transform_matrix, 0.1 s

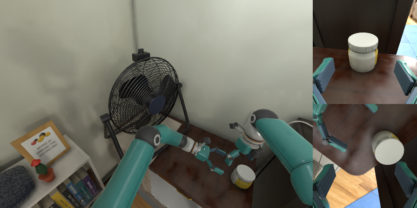R 599 -47 175, -1 0 -100, 75 -66 0, 96. L 618 -8 91, 13 -98 -16, -99 -13 -2, 96. Camera 133 52 695, 67 48 -57, 58 -81 0
right matrix: 0.661 0.750 -0.005 0.599 0.750 -0.661 0.000 -0.047 -0.003 -0.004 -1.000 0.175; gripper: 0.096
left matrix: -0.001 -0.991 0.131 0.618 -0.164 -0.129 -0.978 -0.008 0.987 -0.023 -0.162 0.091; gripper: 0.096

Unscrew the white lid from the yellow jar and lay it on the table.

right matrix: 0.705 0.709 0.001 0.605 0.709 -0.705 0.005 -0.042 0.005 -0.003 -1.000 0.168
left matrix: 0.017 -0.985 0.172 0.619 -0.091 -0.173 -0.981 -0.019 0.996 0.001 -0.092 0.090
